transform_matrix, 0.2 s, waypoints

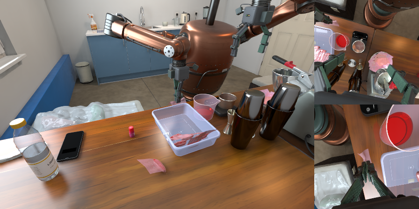R 395 -354 58, 0 0 -100, 100 9 0, 2. L 504 -78 284, 0 0 -100, 0 100 0, 138. Camera 1050 -673 468, -81 25 -52, 32 95 -3
right matrix: -0.090 0.996 0.002 0.395 0.996 0.090 -0.002 -0.354 -0.002 0.002 -1.000 0.058; gripper: 0.002
left matrix: -1.000 0.000 -0.001 0.504 0.000 1.000 0.001 -0.078 0.001 0.001 -1.000 0.284; gripper: 0.138

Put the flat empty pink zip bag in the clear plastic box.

right matrix: -0.090 0.996 -0.002 0.416 0.996 0.090 -0.001 -0.366 -0.001 -0.003 -1.000 0.098; gripper: 0.000
left matrix: -1.000 0.000 -0.001 0.505 0.000 1.000 0.000 -0.078 0.001 0.000 -1.000 0.283
